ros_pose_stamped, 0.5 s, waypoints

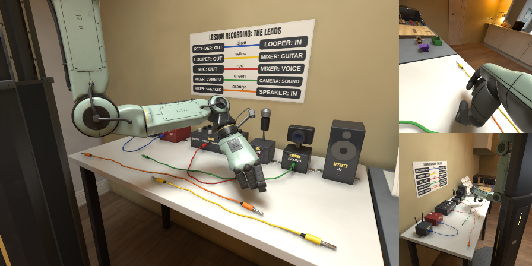R 493 -57 46, 40 -4 -92, -15 -99 -2, 20, tips 22 29 129, 23 84 130, 8 52 89, -14 48 80. Base. Camera 217 -553 375, 19 94 -30, 98 -20 -1
pose: {position: {x: 0.4925, y: -0.0571, z: 0.0459}, orientation: {x: 0.976, y: -0.074, z: 0.204, w: 0.006}}
gripper: {position: 0.0198}
thumb: {thumb_x: 0.0220, thumb_y: 0.0291, thumb_z: 0.1288}
index: {index_x: 0.0225, index_y: 0.0840, index_z: 0.1304}
middle: {middle_x: 0.0081, middle_y: 0.0520, middle_z: 0.0891}
ring: {ring_x: -0.0137, ring_y: 0.0481, ring_z: 0.0798}
base: {forward: 0.0000, left: 0.0000, turn_left: 0.000}

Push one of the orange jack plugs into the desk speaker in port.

pose: {position: {x: 0.4506, y: -0.0820, z: 0.0322}, orientation: {x: 0.963, y: -0.157, z: 0.214, w: 0.036}}
gripper: {position: 0.0202}
thumb: {thumb_x: 0.0220, thumb_y: 0.0290, thumb_z: 0.1287}
index: {index_x: 0.0223, index_y: 0.0839, index_z: 0.1302}
middle: {middle_x: 0.0081, middle_y: 0.0520, middle_z: 0.0892}
ring: {ring_x: -0.0138, ring_y: 0.0481, ring_z: 0.0799}
